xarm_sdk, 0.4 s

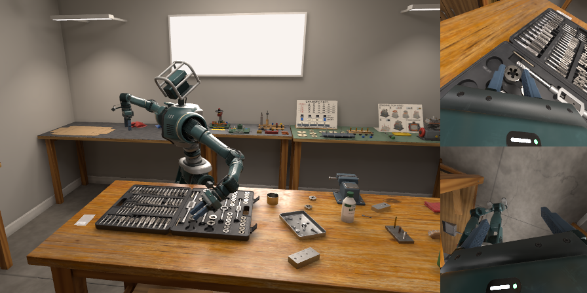R 301 -368 241, 0 1 -100, 0 -100 -1, 110. L 244 702 60, 83 -9 -56, -10 -100 1, 36. Base. Camera 708 1869 756, -43 -85 -29, -89 45 -1
right.set_servo_cartesian([300.7, -367.7, 240.7, -179.6, 0.0, 0.0])
right.set_gripper_position(850)
left.set_servo_cartesian([244.4, 702.2, 60.0, 179.4, -56.2, -5.2])
left.set_gripper_position(281)
base.move(0.0, 0.0, 0.0)

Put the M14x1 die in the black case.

right.set_servo_cartesian([300.9, -367.8, 240.6, -179.6, 0.0, 0.0])
left.set_servo_cartesian([245.1, 702.0, 55.8, 179.3, -56.3, -5.1])
left.set_gripper_position(205)
base.move(-0.1, 0.0, 0.0)
